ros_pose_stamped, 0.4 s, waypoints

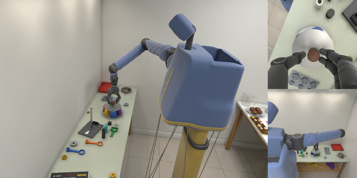R 549 -530 917, 0 0 -100, 93 35 0, 42, tips 0 -33 177, 15 32 178, -15 32 178. Base. Camera 406 1218 1979, -3 -89 -46, -100 -1 8
pose: {position: {x: 0.5487, y: -0.5297, z: 0.9172}, orientation: {x: -0.568, y: -0.823, z: 0.000, w: 0.001}}
gripper: {position: 0.0418}
thumb: {thumb_x: 0.0000, thumb_y: -0.0326, thumb_z: 0.1766}
index: {index_x: 0.0152, index_y: 0.0317, index_z: 0.1783}
middle: {middle_x: -0.0152, middle_y: 0.0317, middle_z: 0.1780}
base: {forward: 0.0000, left: 0.0000, turn_left: 0.000}

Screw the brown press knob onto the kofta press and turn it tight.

pose: {position: {x: 0.5496, y: -0.5313, z: 0.9167}, orientation: {x: -0.223, y: -0.975, z: 0.000, w: 0.002}}
gripper: {position: 0.0425}
thumb: {thumb_x: 0.0000, thumb_y: -0.0329, thumb_z: 0.1766}
index: {index_x: 0.0152, index_y: 0.0321, index_z: 0.1783}
middle: {middle_x: -0.0152, middle_y: 0.0316, middle_z: 0.1779}
base: {forward: 0.0000, left: 0.0007, turn_left: 0.000}
